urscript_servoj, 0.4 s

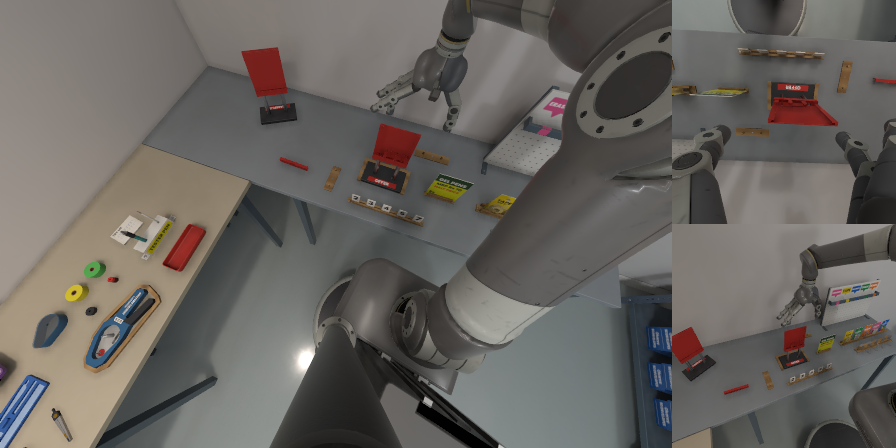R joints -13 19 16 92 -29 82 -93, 549 236 339, 1 1 -100, -16 99 1, 144, tips 0 -84 176, 30 125 157, 0 82 178, -30 124 157. Torso joints 824. Base. Camera -12 185 817, 31 18 -93, 50 -87 0
servoj([-0.2239, 0.3280, 0.2783, 1.6083, -0.4976, 1.4306, -1.6208])
rq_move(14)
set_thumb([0.000, -0.084, 0.176])
set_index([0.030, 0.125, 0.157])
set_middle([0.000, 0.082, 0.178])
set_ring([-0.030, 0.124, 0.157])
set_torso([0.824])
set_base([0.000, 0.000, 0.0000])

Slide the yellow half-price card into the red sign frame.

servoj([-0.0756, 0.2615, 0.2321, 1.7322, -0.4387, 1.3377, -1.7805])
set_ring([-0.030, 0.124, 0.156])
set_base([0.000, 0.000, -0.0001])
